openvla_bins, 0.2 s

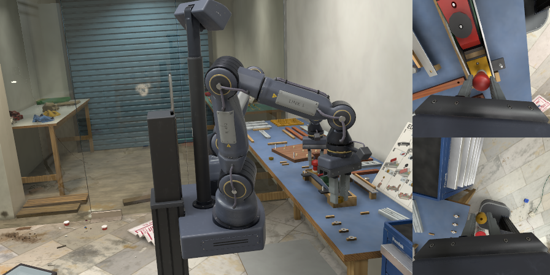R 356 160 1048, 7 97 24, -89 17 -42, 25. L 488 116 1743, 7 97 24, -96 0 29, 36. Base. Camera 1499, -6 -97 -24

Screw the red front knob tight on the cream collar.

128 128 128 128 128 128 0 129 128 128 128 129 128 116 128 128 128
